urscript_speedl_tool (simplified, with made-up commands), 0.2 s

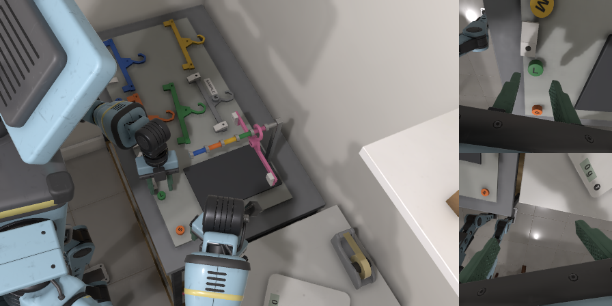R 50 991 335, -1 100 0, 77 1 -64, 110. L -102 1229 605, 8 97 -25, 96 -1 26, 42. Base. Camera 2072, 7 86 51, 100 -8 0

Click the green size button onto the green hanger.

right: speedl(in_tool([0.000, 0.000, 0.000, 0.00, 0.00, 0.00]), a=5)
right: rq_move(0)
left: speedl(in_tool([0.002, -0.002, 0.023, 0.00, 0.00, 0.00]), a=5)
left: rq_move(157)
set_base([0.000, 0.000, 0.00])
